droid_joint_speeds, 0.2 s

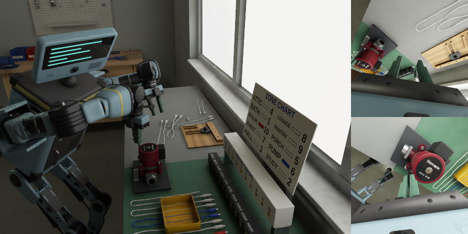R joints 140 16 -96 100 -72 86 8, 457 -16 164, 0 0 -100, 96 -27 0, 4. L joints 119 56 -64 128 90 -96 46, 453 216 201, 31 -15 -94, 42 91 0, 40. Torso joints 348. Base. Camera 992 -971 737, -32 86 -40, 94 34 -4

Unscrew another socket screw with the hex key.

[-0.15, 0.02, 0.15, -0.02, -0.12, 0.10, -2.07, 1.00, -0.01, 0.00, -0.01, 0.00, -0.01, 0.01, 0.00, 0.63, 0.005, 0.000, 0.000, 0.00]
